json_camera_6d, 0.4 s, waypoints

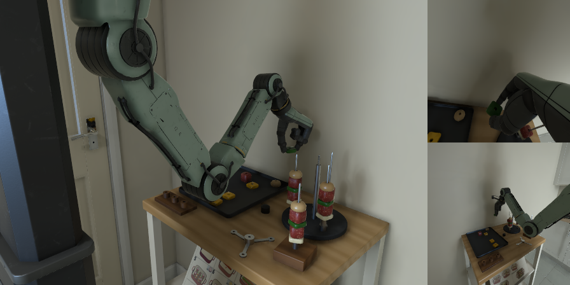R 261 15 1195, -3 90 44, 94 -12 32, 17, tips 20 31 149, 20 81 150, 8 54 76, -14 51 67. Base. Camera 584, -1 -95 -32
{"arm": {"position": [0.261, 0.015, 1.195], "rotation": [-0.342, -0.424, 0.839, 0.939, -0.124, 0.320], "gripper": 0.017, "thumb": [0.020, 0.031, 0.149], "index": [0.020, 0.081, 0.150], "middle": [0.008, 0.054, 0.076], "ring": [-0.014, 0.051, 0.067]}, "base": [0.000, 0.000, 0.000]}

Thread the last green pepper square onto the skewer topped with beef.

{"arm": {"position": [0.309, -0.001, 1.118], "rotation": [-0.600, -0.382, 0.703, 0.796, -0.202, 0.570], "gripper": 0.002, "thumb": [0.020, 0.042, 0.147], "index": [0.021, 0.071, 0.148], "middle": [0.008, 0.053, 0.077], "ring": [-0.014, 0.051, 0.067]}, "base": [0.000, 0.000, 0.000]}
